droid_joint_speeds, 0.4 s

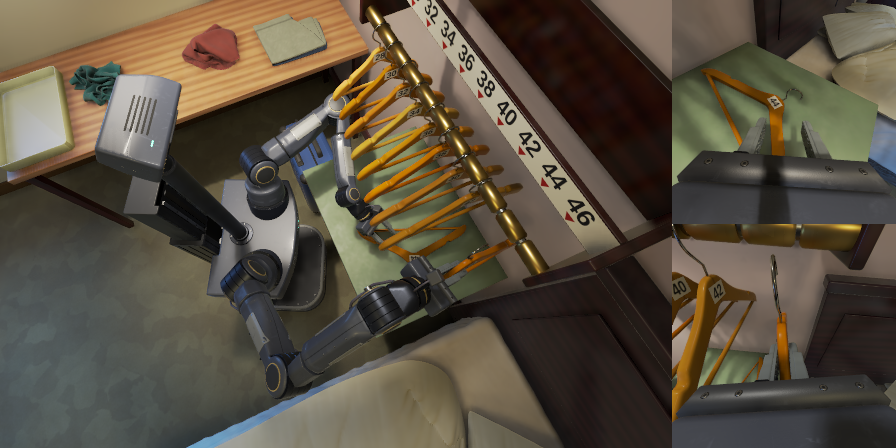R joints 41 48 108 71 103 -64 -2, 624 -198 1262, 80 43 -42, 52 -84 13, 14. L joints 34 72 62 120 36 -47 77, 522 -2 838, 67 -47 -58, -56 -83 3, 50. Torso joints 451. Base. Camera 391 -331 1966, -5 32 -95, 100 3 -4

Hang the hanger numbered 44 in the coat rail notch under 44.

[-0.41, -0.15, -0.19, -0.51, -0.01, -0.13, 0.21, 1.00, -0.24, 0.16, -0.04, -0.07, -0.09, -0.50, 0.28, 0.54, 0.000, 0.000, 0.000, 0.000]
